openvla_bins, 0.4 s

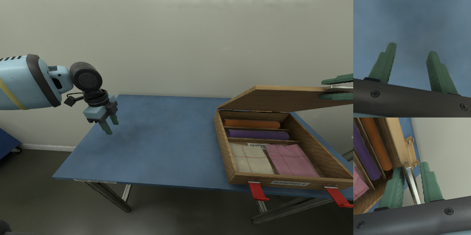R 364 -67 279, 8 -12 99, 5 -99 -13, 24. L -262 38 479, 0 75 66, 9 -66 75, 44. Base. Head 5 42. Camera 447, 0 -74 -67

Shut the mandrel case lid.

109 118 139 128 127 128 55 128 128 128 128 128 128 103 114 108 128 128 128
